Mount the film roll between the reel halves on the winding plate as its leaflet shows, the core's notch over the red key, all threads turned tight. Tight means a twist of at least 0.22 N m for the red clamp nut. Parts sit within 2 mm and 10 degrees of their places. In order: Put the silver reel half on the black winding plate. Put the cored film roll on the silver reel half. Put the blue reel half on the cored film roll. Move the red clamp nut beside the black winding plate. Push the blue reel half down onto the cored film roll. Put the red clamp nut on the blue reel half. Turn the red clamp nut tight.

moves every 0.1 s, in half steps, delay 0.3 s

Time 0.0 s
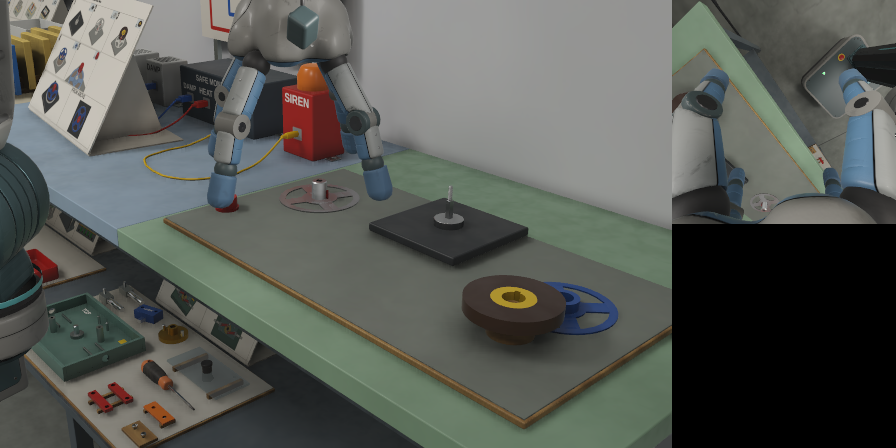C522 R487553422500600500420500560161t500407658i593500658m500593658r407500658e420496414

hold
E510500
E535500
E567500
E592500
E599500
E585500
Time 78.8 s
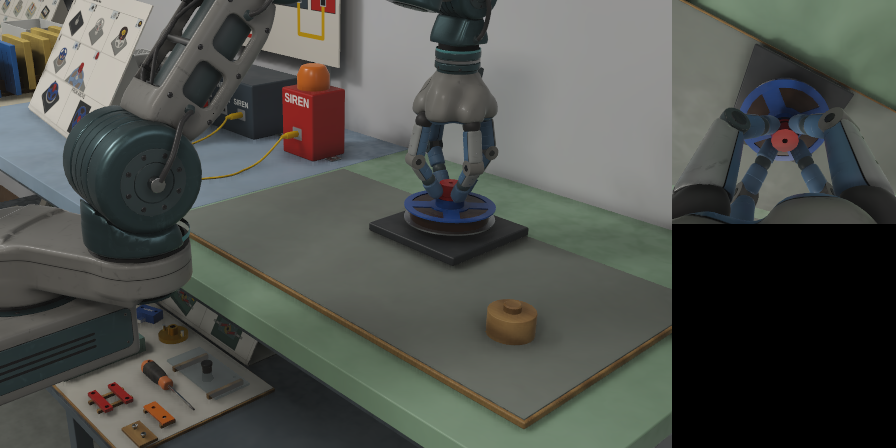C522 R536589510500600499514499401024t500480657i522500657m500523658r479500658e478511470

R502498497500572500500i476502487m501475487r523502487
R501498498501528498500i476502487m501475487r523502487
Ri476502487m501475487r523502488
Ri476502487m501475487r523502488
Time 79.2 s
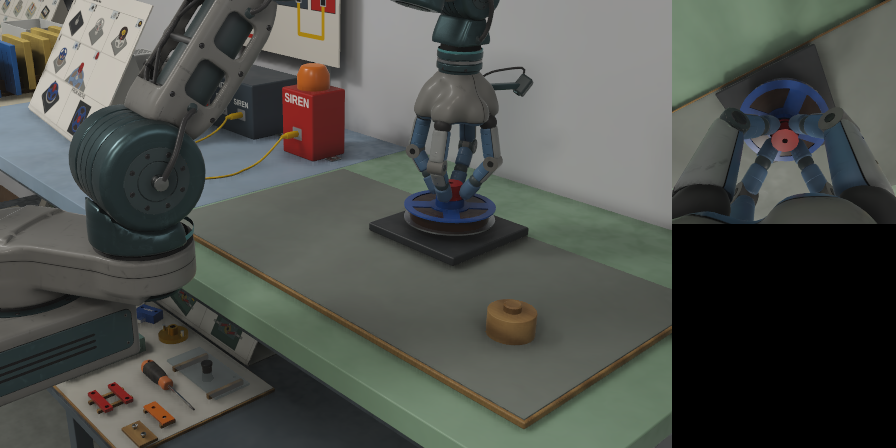C522 R537589510500600500437500422024t500480657i522500657m500523658r479500657e478510470

Ri476502487m501475487r523502488
R501498498500498500500t500507497i487501494m501487494r512501494
R501498498500494500500t500501500i501500500m500501500r500500499
R501498498500488500500t500498500i502500500m500502500r498500500e502506494
R501500498500484500500t500496500i504500500m500504500r496500500
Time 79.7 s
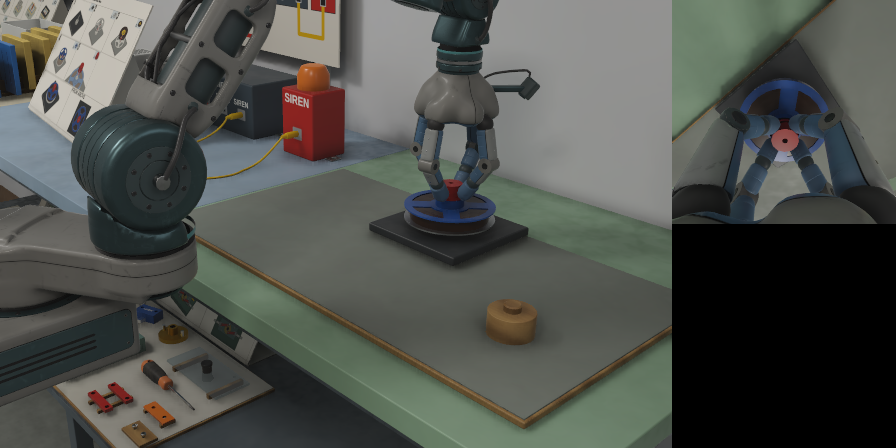C522 R537589510500600500433500426024t500480657i522500657m500523658r479500658e478510470

R500500497500460500500t500493500i506500500m500505500r494500500
R500500500500420500500t500492500m500504499r494500499
R499500502500392500500t500495500
R500500500500382500500t500499500r499500500
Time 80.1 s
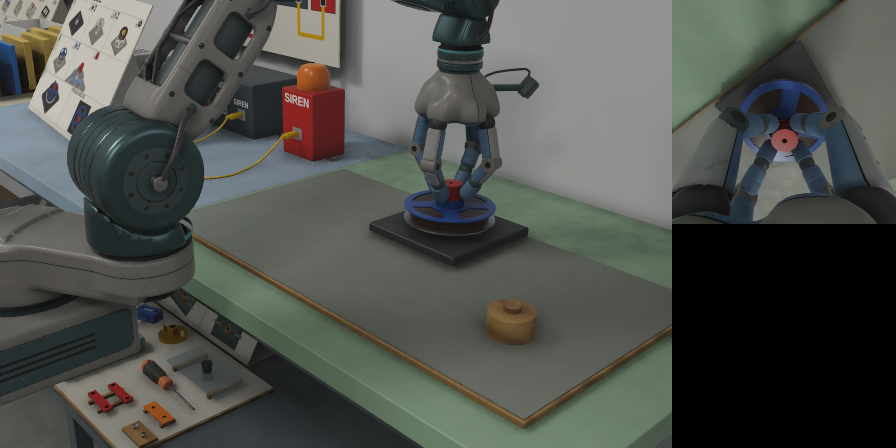C522 R537589510500600500441500419031t500477657i525500658m500526658r475500658e479511470

R500500500500380500500e499508494
R500500500500380500500
R500500500500380500500
R499500502500380500500
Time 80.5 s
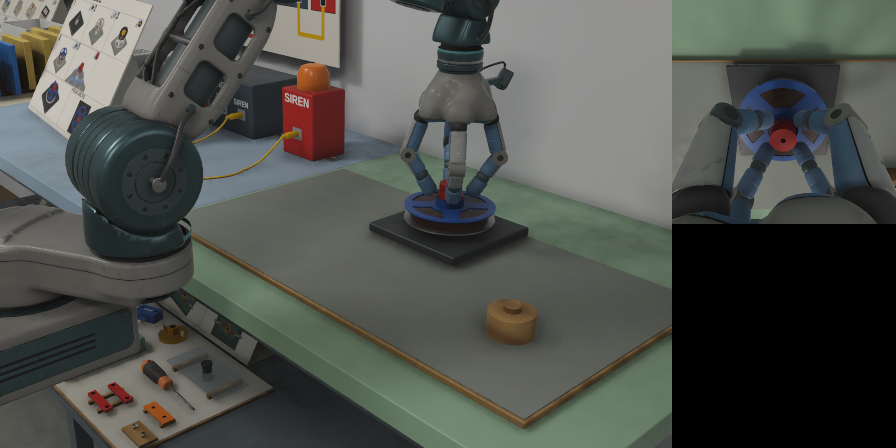C522 R537589510500600500514500401040t500471657i529500658m500529657r470500657e479511469

R500500500500382500500
R498500499500382500500e502510494
R500500500500380500500
R500500500500380500500
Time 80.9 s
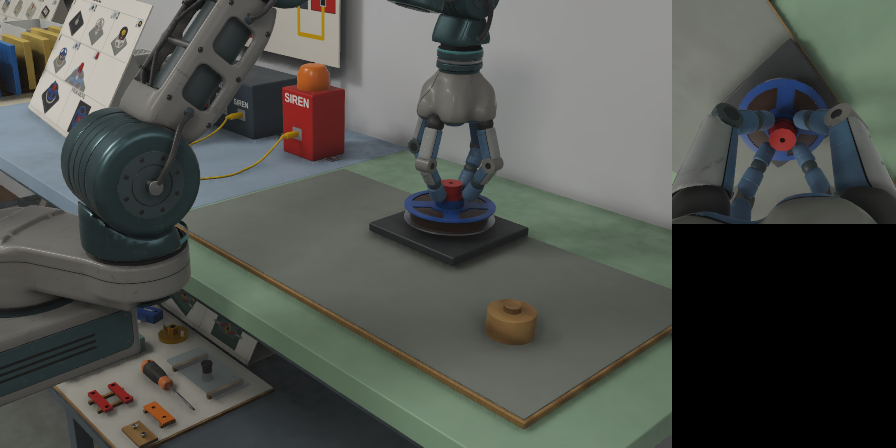C522 R537589510500600500585500448039t500471657i529500658m500529657r471500658e479512469

R502500501500380500500
R500500500500382500500
R498500499500382500500e502510497
R500500500498380499500
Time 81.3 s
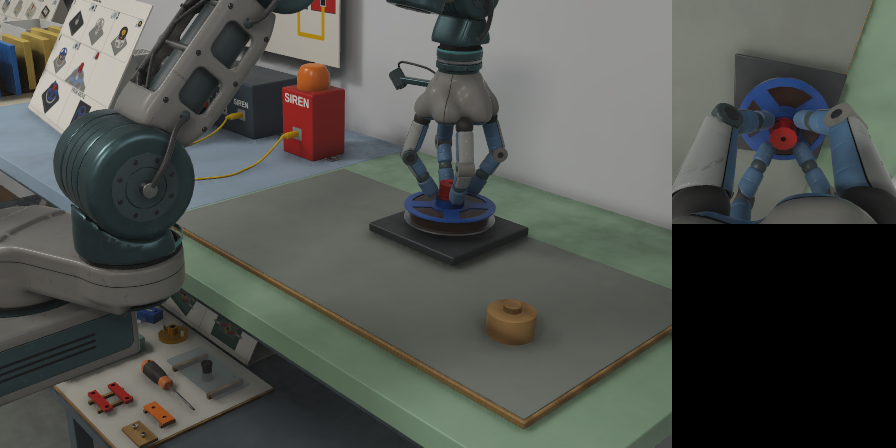C522 R537589510500600500595500531039t500471657i529500658m500529657r471500658e479513468

R500500500498380499500
R500500500500380500500
R500500500500382500500
R500500500498382499500
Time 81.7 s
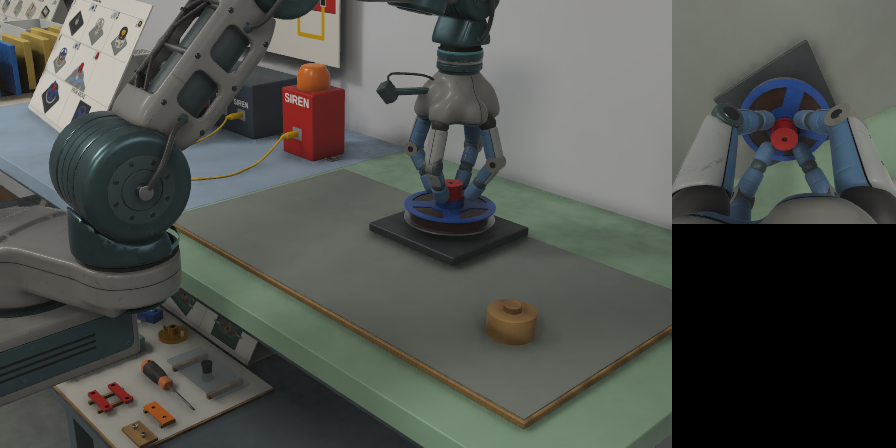C522 R537589510500600500547500588039t500471657i529500658m500529657r471500658e479515468

R499500502498380499500e500512500
R500500500500380500500
R501500498500380500500
R500500500500380500500
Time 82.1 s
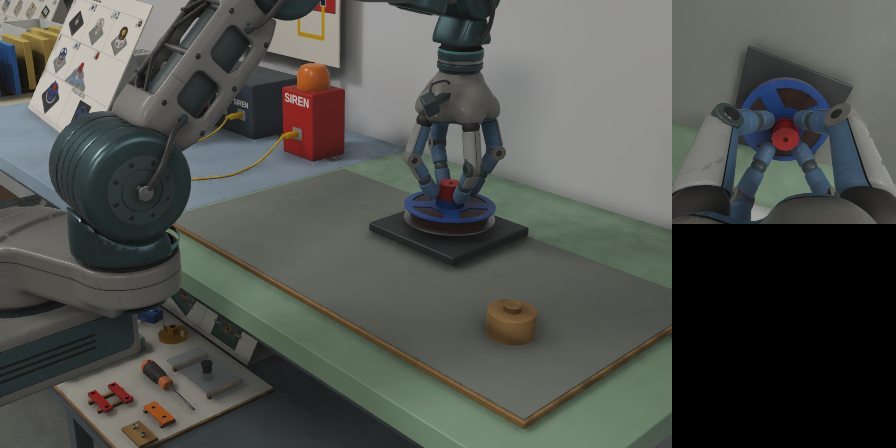C522 R537589510500600500453500588039t500471657i529500658m500529657r471500658e479516467

R498500503500406500500
R500500500500454500500
R500500500
hold
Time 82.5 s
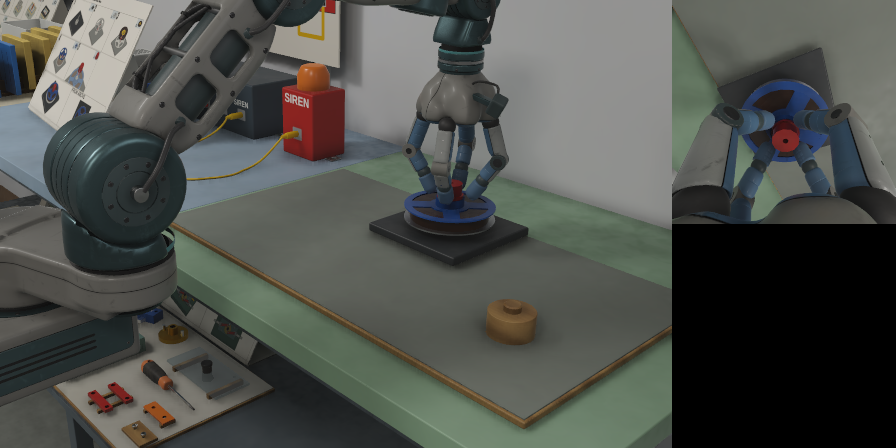C522 R537589510500600500402500522039t500471657i529500658m500529657r471500658e479516467

hold
R500500500500504500500t500504500i494500500m500496500r505500500
R500500500500508500500
R500500500500514500500t500504500i494500500m500496500r505500500
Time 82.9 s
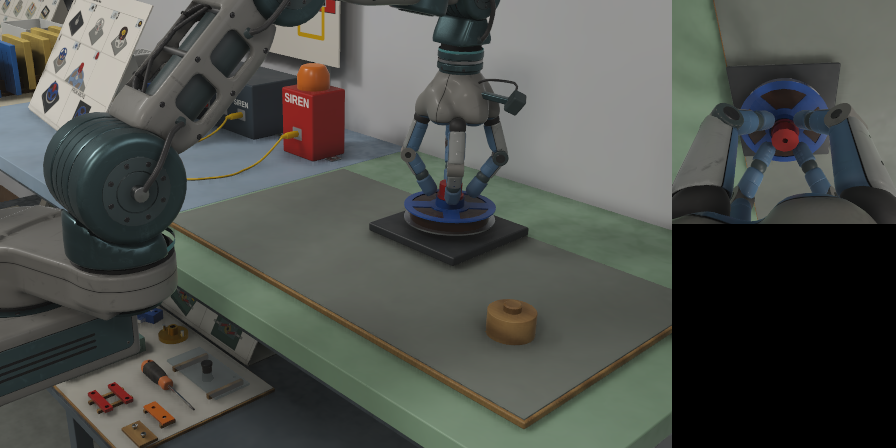C522 R537589510500600500401500511039t500471657i529500658m500529657r471500658e479516467

R500500500500524500500t500504500i494500500m500496500r505500500
R500500500500556500500t500504500i499500499m500495500r505500500
R500500500500590500500t500504500m500501500r501500500e498498499
R500500500500608500500t500502499i492500497m500495498r506500497
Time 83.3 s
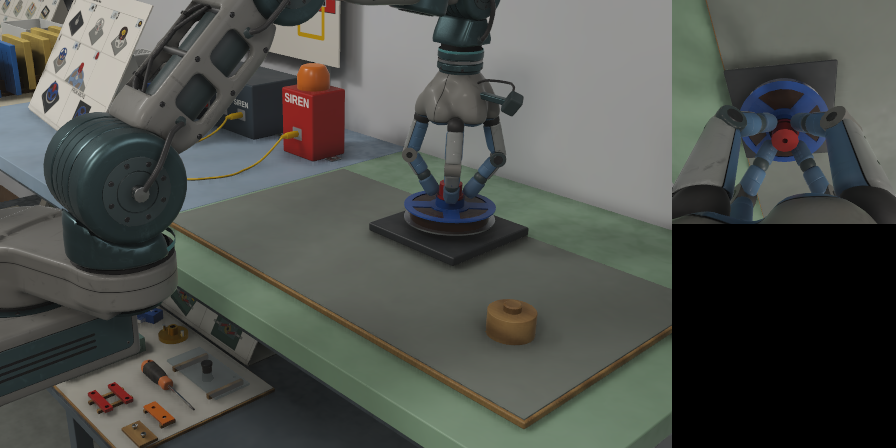C522 R537589510500600500402500521031t500476657i524500658m500526657r476500658e479516467

R500500500500612500500t500508496i482500493m500486494r514500493
R499500502500612500500t500512493i475500488m500478489r522500489e500502500
R500500503500612500500t500513493i476500487m500478488r522500488
R500498503500612500500t500512494m500479489
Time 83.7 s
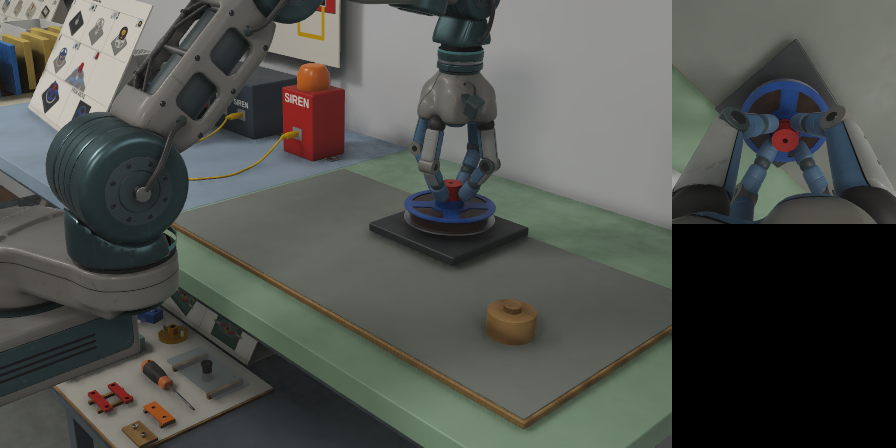C522 R537589510500600500433500574027t500478657i523500658m500525657r478500657e479516467

R502498501500612500500
R502498501500612500500i477500488r521500489
R502498501501612498500e500500500
R503498502501612498500
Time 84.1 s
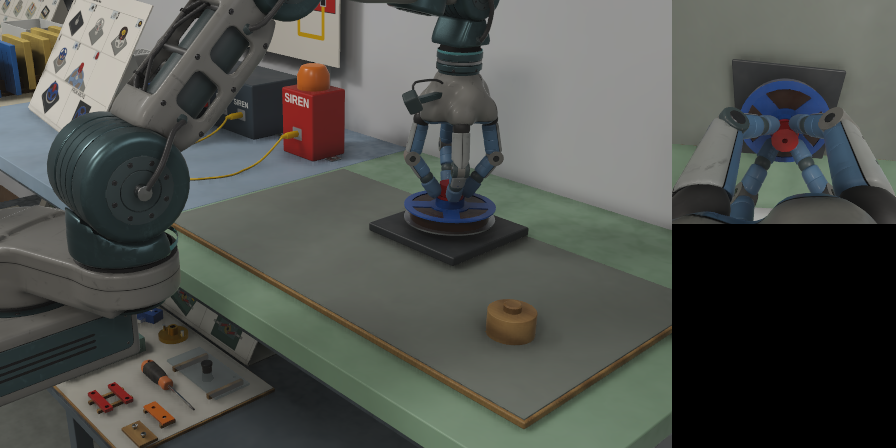C522 R537589510500600500508500600024t500480656i522500657m500523657r479500657e479515467

R503498502501610498500
R503498502500612500500
R503498502500612500500
R504498501501612498500
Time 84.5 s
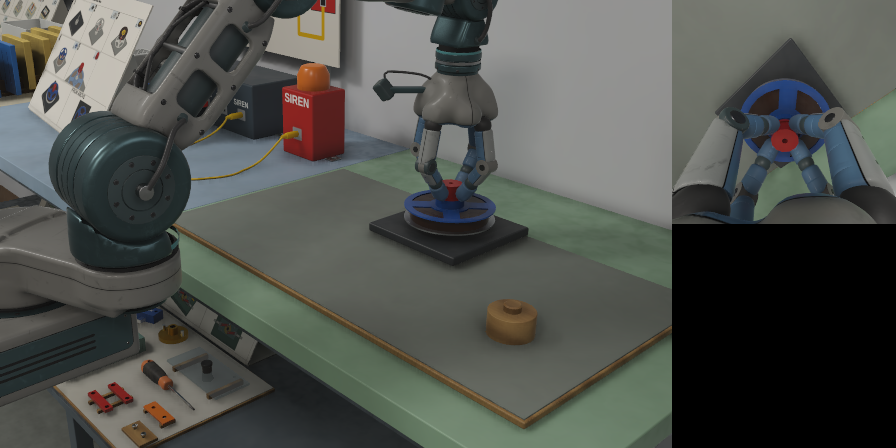C522 R536590510500600500578500563024t500480656i522500657m500522657r479500657e479514468

R504498501501612498500e501502498
R504498501501612498500
R504498501500612500500
R504498501500612500500
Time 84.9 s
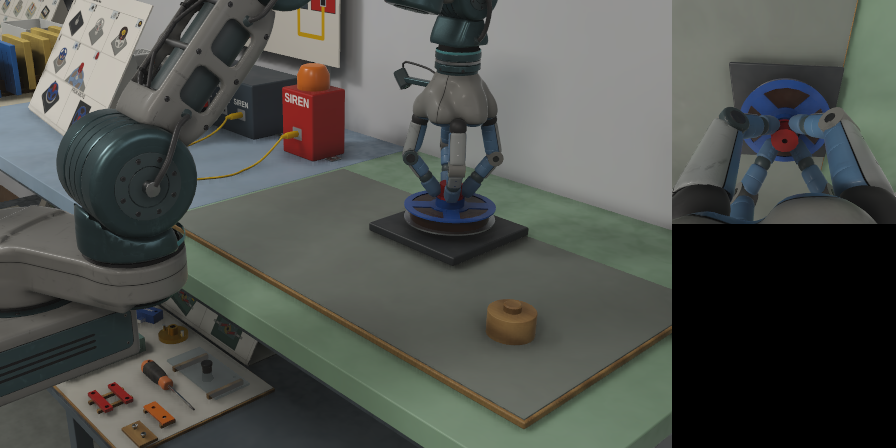C522 R536590510500600500599500487024t500480656i522500657m500522657r479500657e478513469

R504498501501612498500
R504498498501612498500
R504498498501604498500
R504498498500568500500
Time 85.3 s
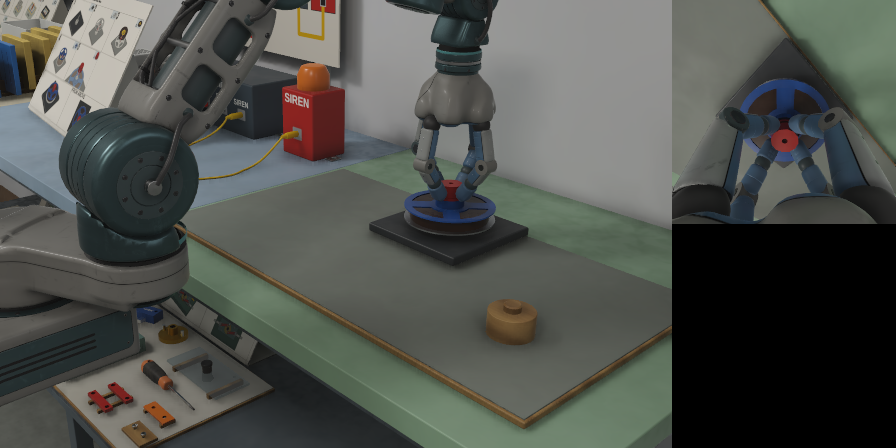C522 R536590510500600500550500413024t500480656i521500657m500523657r479500657e478512469

R504498498500528500500
hold
hold
R502498497501544498500e501504496
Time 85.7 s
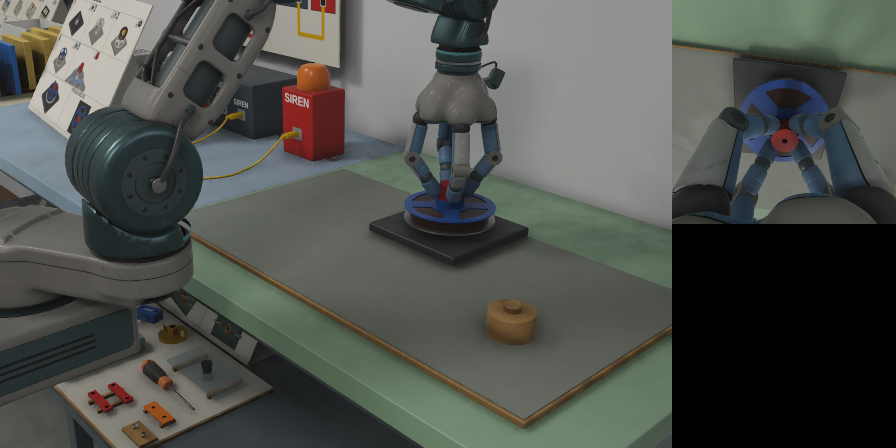C522 R537590510500600500503500400024t500480656i521500657m500523657r479500657e478511470

R502498497501582498500
R502498497500566500500
hold
hold
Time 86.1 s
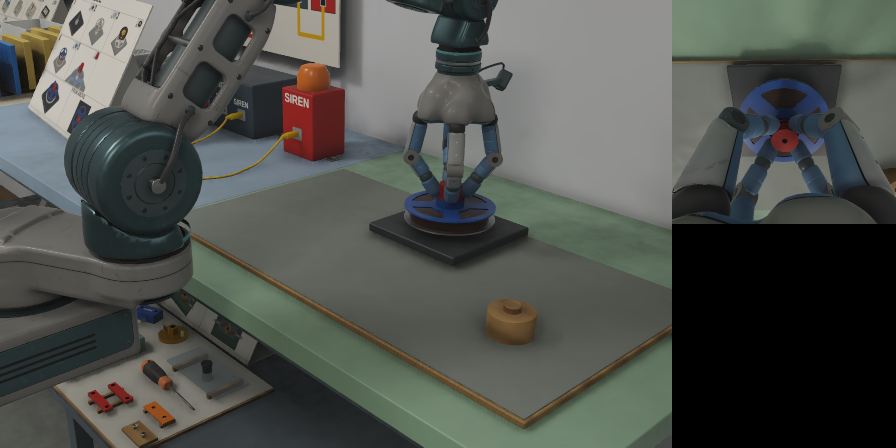C522 R537590510500600500475500403024t500480656i521500657m500522657r479500657e478511469

R501498498
hold
Rt500506497i488500495m501489495r511500495
R501496498t500499500i499500500m500499500r499500500
R501486498t500498500i502500500m500502500r498500500
R501470498t500496500i504500500m500504500r496500500
R498448499t500490500i512500499m500511500r490500499
